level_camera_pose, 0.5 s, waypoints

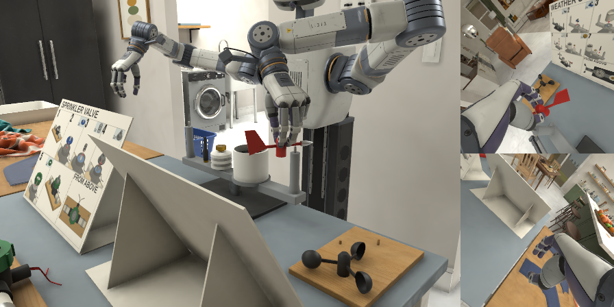R -351 165 1293, 0 100 0, -61 0 -79, 37, tips 15 21 124, 24 73 125, 7 73 125, -10 40 66, -22 39 59. L 101 204 768, 0 100 0, -37 0 93, 14, tips 15 -33 124, 24 -62 125, 6 -62 125, -10 -42 56, -22 -42 51. Camera 417, -1 29 96, 100 3 0
R412541573500600500439500421037t500500500i500500500m500500500r500500500l500500500 L525551442500600500463500593014t500500500i500500500m500500500r500500500l500500500

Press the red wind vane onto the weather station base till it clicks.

R412541573500600500439500421038t499499500i501501500r500501500 L508540467500600500496500600000t501481494i497510496m500510496r500499499l500499499
